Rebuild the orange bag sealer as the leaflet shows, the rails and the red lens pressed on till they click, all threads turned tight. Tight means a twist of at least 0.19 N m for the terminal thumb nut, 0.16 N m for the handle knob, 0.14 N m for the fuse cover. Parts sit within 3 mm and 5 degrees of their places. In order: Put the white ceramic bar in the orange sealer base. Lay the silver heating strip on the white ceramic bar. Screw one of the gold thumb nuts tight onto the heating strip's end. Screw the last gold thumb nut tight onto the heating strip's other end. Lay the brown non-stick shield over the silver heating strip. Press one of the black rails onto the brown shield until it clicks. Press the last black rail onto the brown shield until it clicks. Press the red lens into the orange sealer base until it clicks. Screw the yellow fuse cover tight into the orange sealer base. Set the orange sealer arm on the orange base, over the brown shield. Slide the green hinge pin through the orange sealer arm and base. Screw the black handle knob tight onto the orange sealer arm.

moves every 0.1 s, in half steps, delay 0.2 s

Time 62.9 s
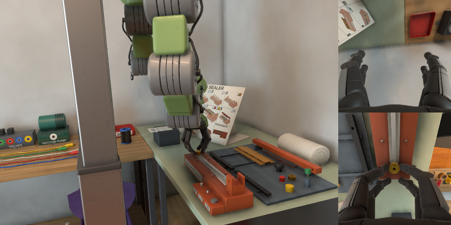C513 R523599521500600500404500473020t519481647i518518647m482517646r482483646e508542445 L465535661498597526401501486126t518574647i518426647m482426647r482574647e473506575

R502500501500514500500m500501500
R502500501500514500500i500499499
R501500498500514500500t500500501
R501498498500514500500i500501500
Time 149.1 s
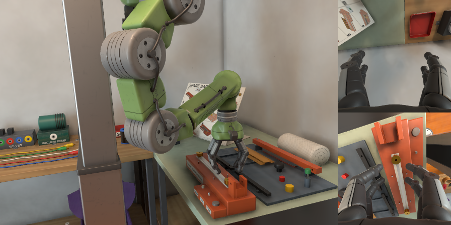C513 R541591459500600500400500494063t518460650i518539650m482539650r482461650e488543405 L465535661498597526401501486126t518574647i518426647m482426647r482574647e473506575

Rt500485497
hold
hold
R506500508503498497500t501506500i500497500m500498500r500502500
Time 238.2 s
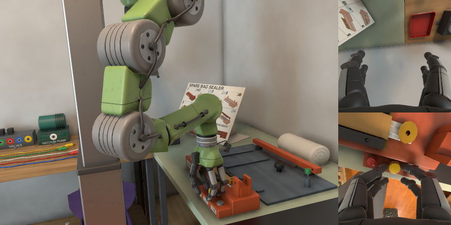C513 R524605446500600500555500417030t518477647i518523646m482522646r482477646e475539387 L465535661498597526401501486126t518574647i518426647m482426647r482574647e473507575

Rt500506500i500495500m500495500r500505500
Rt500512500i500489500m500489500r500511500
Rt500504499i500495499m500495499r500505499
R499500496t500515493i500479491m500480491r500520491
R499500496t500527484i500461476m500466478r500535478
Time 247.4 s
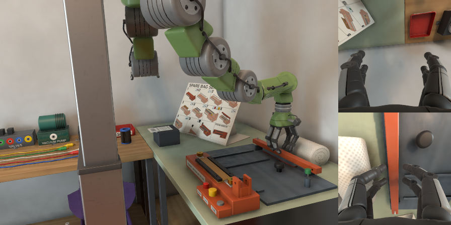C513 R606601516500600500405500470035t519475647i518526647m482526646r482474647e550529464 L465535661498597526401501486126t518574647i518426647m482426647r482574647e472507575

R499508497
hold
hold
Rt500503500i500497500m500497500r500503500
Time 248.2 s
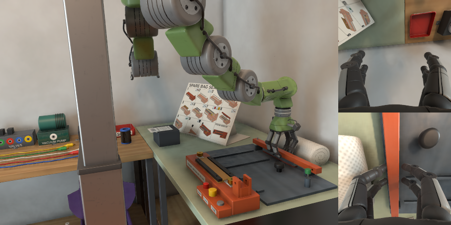C513 R606605516500600500405500470031t519477647i518523647m482524646r482476647e550529464 L465535661498597526401501486126t518574647i518426647m482426647r482574647e472507575

Ri500494500m500495500r500499500
Ri500499500m500495500r500499500
Rt500507498i500489496m500491497r500511496
Rt500522491i500470484m500472485r500533485
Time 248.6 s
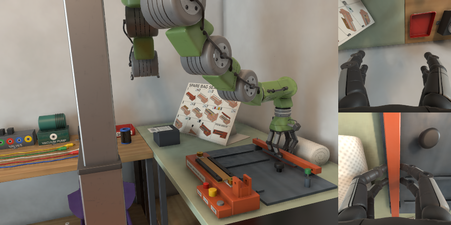C513 R606605516500600500405500470024t519478646i518518647m482518647r482479647e550529464 L465535661498597526401501486126t518574647i518426647m482426647r482574647e472507575

Rt500534482i500456469m500457470r500547470
R499494497t500536479i500452464m500454465r500550465
R499480497
R499464497i500452464
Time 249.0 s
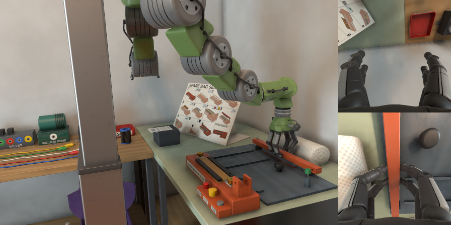C513 R606605516500600500405500470018t519481645i518515646m482515646r482481646e550529464 L465535661498597526401501486126t518574647i518426647m482426647r482574647e472507575

R499454497
R495452496
R486452493502500494500
R470458483504500489500
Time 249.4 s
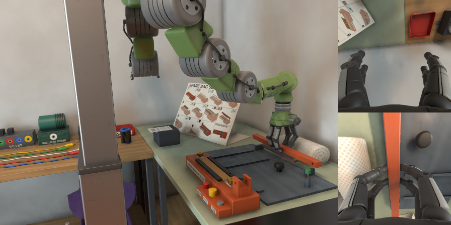C513 R606598516500600500405500470018t519482645i518515646m482516646r482482646e549530463 L465535661498597526401501486126t518574647i518426647m482426647r482574647e472507575

R443464469505500480500
R423464460508500471500
R412466454509500469500
R408468453507500473500
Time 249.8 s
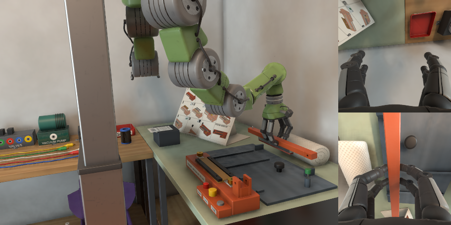C513 R598590511512599503405513470018t519482645i518516646m482516646r482482646e539538456 L466535662498597526401501486126t518574647i518426647m482426647r482574647e472507575

R408476453504500482500
R409486451501500492500
R411490452
R411492452
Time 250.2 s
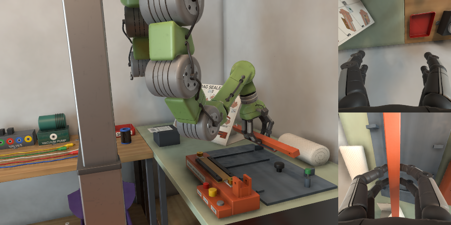C513 R578584501530595508409531471018t519482645i518516646m482516646r482482646e518549440 L465535661498597526401501486126t518574647i518426647m482426647r482574647e472507575

R409494451498500506500
R409494451498502512500
R411492452495502521500
R414492455492500529500e483490475
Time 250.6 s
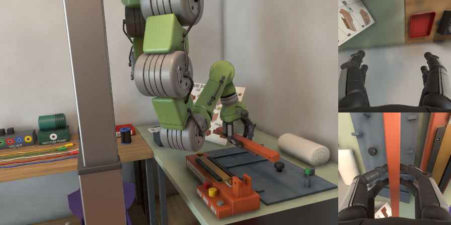C513 R559582491528596508409529471018t519482645i518516646m482516646r482482646e506551426 L465535661498597526401501486126t518574647i518426647m482426647r482574647e473507575

R421494460491500531500e490484480
R432498464491500531500
R454508475495500521500
R476518485496500511500
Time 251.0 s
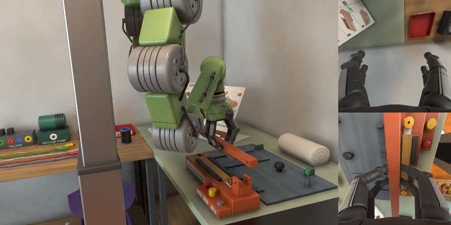C513 R542581483511599503405512471018t519482645i518516646m482516646r482482646e502549418 L465535661498597526401501486126t518574647i518426647m482426647r482574647e473506575

R490516492
R495510496499500504500
R497504497
hold
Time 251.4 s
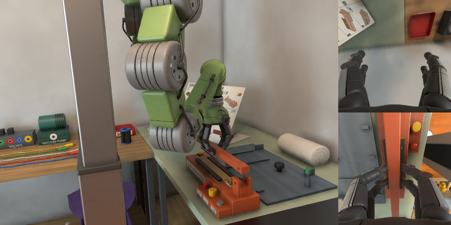C513 R535584479501600500404501471018t519482645i518516646m482516646r482482646e500548415 L465535661498597526401501486126t518574647i518426647m482426647r482574647e473506575

R499498497
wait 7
R499498497
hold
hold
R501504498
R501512496502502501500
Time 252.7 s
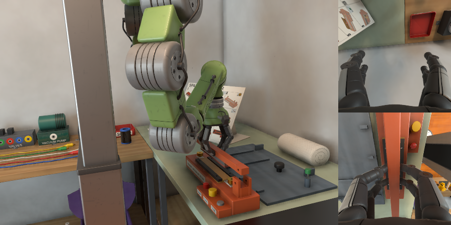C513 R535585479500600500404500471018t519482645i518516646m482516646r482482646e500548415 L465535661498597526401501486126t518574647i518426647m482426647r482574647e473506575

R501512496
R501510498e498502495
R499512497e498500495
R499512497e498502495
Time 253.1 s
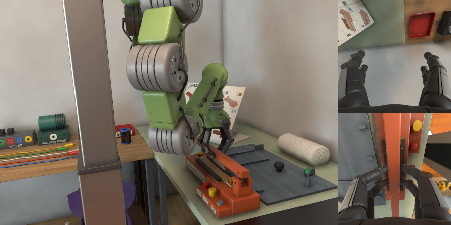C513 R535587479499600500404499472018t519482645i518516646m482516646r482482646e500550415 L465535661498597526401501486126t518574647i518426647m482426647r482574647e473506575

R499512497
R499510497
R499510497
R499510497
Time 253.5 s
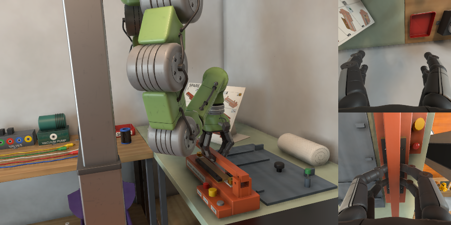C513 R535590479499600500404500472018t519482645i518516646m482516646r482482646e499550414 L465535661498597526401501486126t518574647i518426647m482426647r482574647e473506575

R499510497
R499510497
R499506497
hold
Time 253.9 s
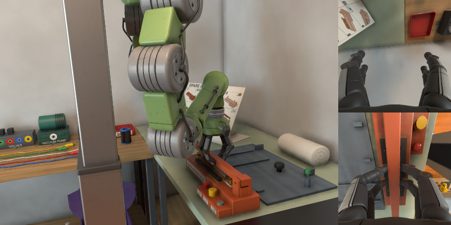C513 R535593479500600500404500472018t519482645i518516646m482516646r482482646e499551414 L465535661498597526401501486126t518574647i518426647m482426647r482574647e473506575

hold
R499502497t500519492i500472486m500473486r500528487
Rt500501500i500499500m500499500r500501500
Rt500499500i500501500m500501500r500499500
R499502497t500499500i500501500m500501500r500499500
Rt500499500i500501500m500501500r500499500
Rt500498500i500501500m500502500r500499500
Rt500494500i500508500m500507500r500495500
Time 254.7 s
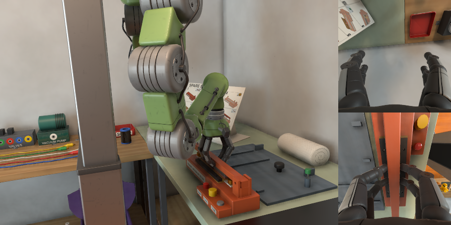C513 R535594479500600501404500472023t519479646i518518646m482518646r482479646e499551413 L465535661498597526401501486126t518574647i518426647m482426647r482574647e473506575

Rt500494501m500507500
Rt500497501
Ri500502500
R501490498t500501500
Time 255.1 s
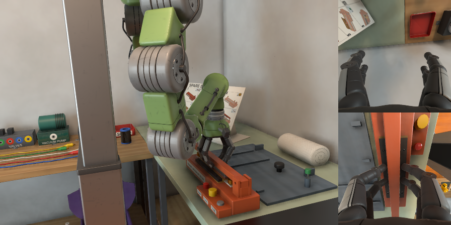C513 R535594479499600500404500472034t519474646i518524647m482524646r482475647e499551413 L465535661498597526401501486126t518574647i518426647m482426647r482574647e473506575

R501474498
R501464496501500498500
R503460497501496496500
R513466494503490492500
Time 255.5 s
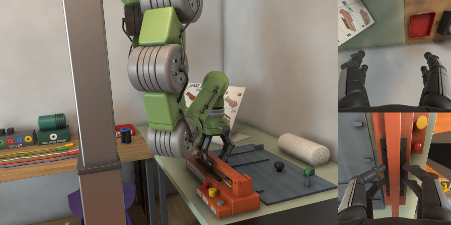C513 R535592479500600501404500472036t519474646i518526647m482526646r482474647e499551414 L465535661498597526401501486126t518574647i518426647m482426647r482574647e473506575

R523478489505484487500e493490489
R532486488505478480500e489494483
R536490487503474478500
R537492485503472478500
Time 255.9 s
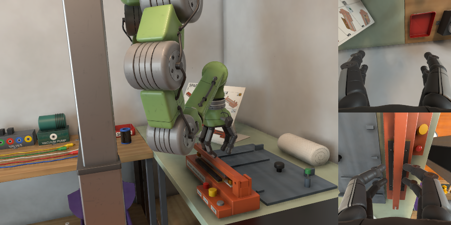C513 R538585478504600502406505467036t519474646i518526647m482526646r482474647e499548413 L465535661498597526401501486126t518574647i518426647m482426647r482574647e473506575

R537494485502472475500
R538498483500474475500
R538502483500474475500
R537504485498474474500
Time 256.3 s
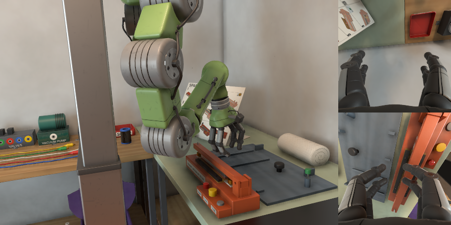C513 R547583475521597508418522447036t519474646i518526647m482526646r482474647e496548409 L465535661498597526401501486126t518574647i518426647m482426647r482574647e473506575

R537504485496476475500
R537504485494476475500
R539506486492476474500
R538506488492476474500
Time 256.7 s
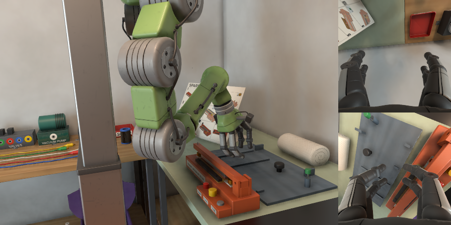C513 R556584473537592512435535432036t519474646i518526647m482526646r482474647e492549404 L465535661498597526401501486126t518574647i518426647m482426647r482574647e473506575

R537508485490478473500
R535508485488478473500
R537508485488480473500
R537510485486480472500
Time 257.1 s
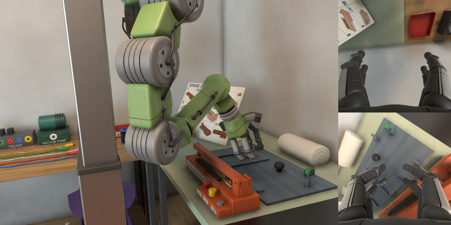C513 R565585470552584515457540420036t519474646i518526647m482526646r482474647e488548400 L465535661498597526401501486126t518574647i518426647m482426647r482574647e473506575

R537510485486482472500
R536510487486482472500
R536510487485484471500
R534510487482486473500
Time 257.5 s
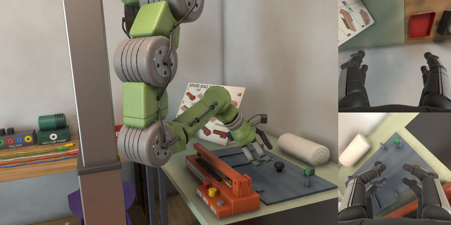C513 R574587467566574515478538410036t519474646i518526647m482526646r482474647e485548398 L465535661498597526401501486126t518574647i518426647m482426647r482574647e473506575

R534510487482486473500
R534512487483486471500
R534510488483488471500
R532510488483490471500
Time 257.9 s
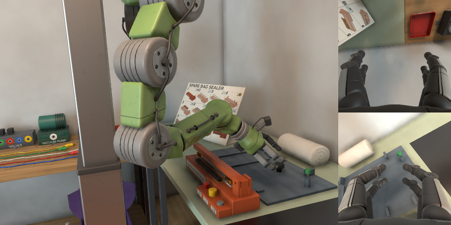C513 R582589465578561515496529404036t519474646i518526647m482526646r482474647e483548398 L465535661498597526401501486126t518574647i518426647m482426647r482574647e473506575

R532512488481490470500
R532512488480492472500
R532510488481494474500
R530510492486494478500
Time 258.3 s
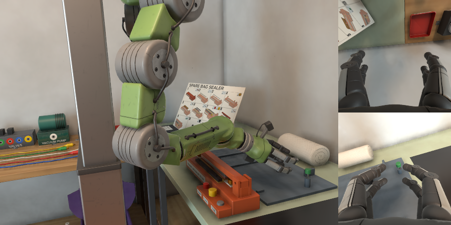C513 R589591463587546515508516402036t519474646i518526647m482526646r482474647e482549399 L465535661498597526401501486126t518574647i518426647m482426647r482574647e473506575

R529510495492496487500
R522506497496500494500
R515504499
R507504498500500500500
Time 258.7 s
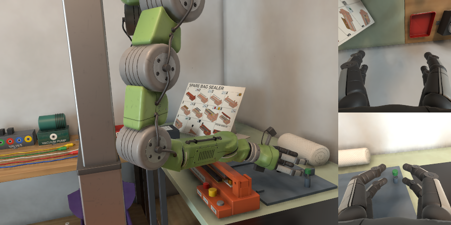C513 R597593462594532515515501401036t519474646i518526647m482526646r482474647e483551403 L465535661498597526401501486126t518574647i518426647m482426647r482574647e473506575

hold
hold
hold
R501498498
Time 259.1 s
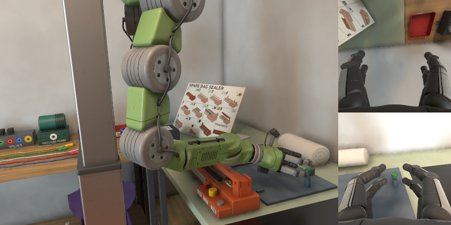C513 R599594462594531514515500401036t519474646i518526647m482526646r482474647e484552405 L465535661498597526401501486126t518574647i518426647m482426647r482574647e473506575

hold
hold
hold
R508502501t500501500i500499500m500499500r500501500
R518506502t500506499i500491498m500492498r500509498
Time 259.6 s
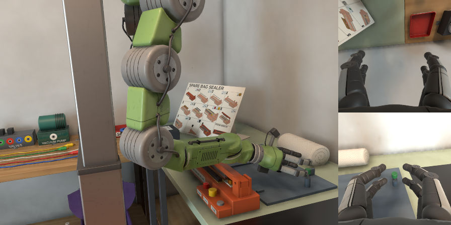C513 R600594462594531514515500401036t519474646i518526647m482526646r482474647e484552405 L465535661498597526401501486126t518574647i518426647m482426647r482574647e473506575

R523508502t500502500i500498500m500498500r500502500
R523508502t500504499i500495499m500495499r500505499
R521508501t500512496i500484495m500484495r500516495
R519506500t500502500i500496500m500497500r500503500
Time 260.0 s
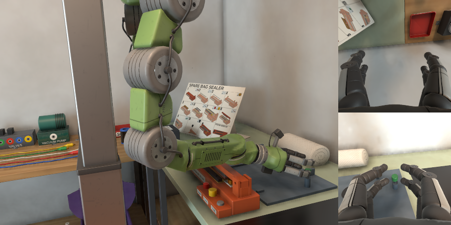C513 R604595463594531514515500401028t519477646i518522646m482522646r482478646e486553407 L465535661498597526401501486126t518574647i518426647m482426647r482574647e473506575

R511502500t500496502i500505502m500505502r500495502
Rm500510504r500490503
R501500498m500506502r500494502
Rm500502500r500498500
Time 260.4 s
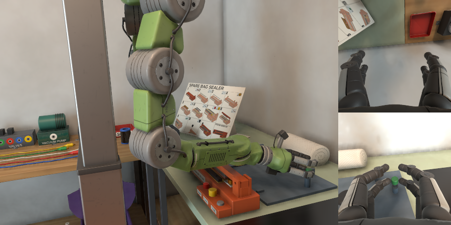C513 R607596463594531514515500401023t519480646i518518646m482519646r482481646e489554410 L465535661498597526401501486126t518574647i518426647m482426647r482574647e473506575

Rt500503500i500497500m500496500r500503500
Rt500505500i500495500m500494500r500506500
Rt500505500i500495500
Rt500505500i500495500m500494500r500505500
Rt500502499i500497499m500496499r500504499
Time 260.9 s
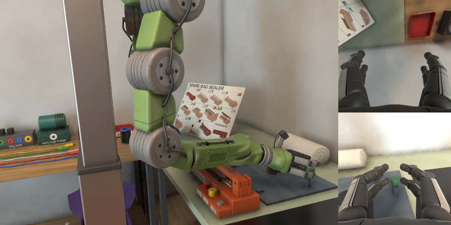C513 R607596463594531514515500401022t519481647i518519647m482520647r482480647e489554410 L465535661498597526401501486126t518574647i518426647m482426647r482574647e473506575

Rt500507497i500489496m500489496r500511496
R499496497t500512495i500482492m500482492r500519492
R499482497t500514494i500480490m500477489r500523489
R501468498i500487494r500522490
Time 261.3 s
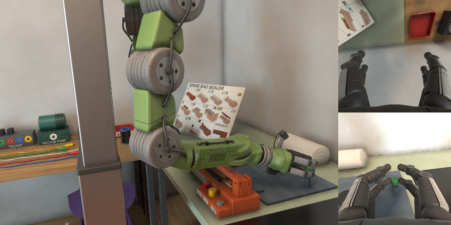C513 R607596463594531514515500401010t519486645i518512645m482515646r482485646e489554410 L465535661498597526401501486126t518574647i518426647m482426647r482574647e473506575

R499460497t500494504i500510505m500500501r500500501
R499454497t500493503
R499454497
R497458497502500501500r500502500
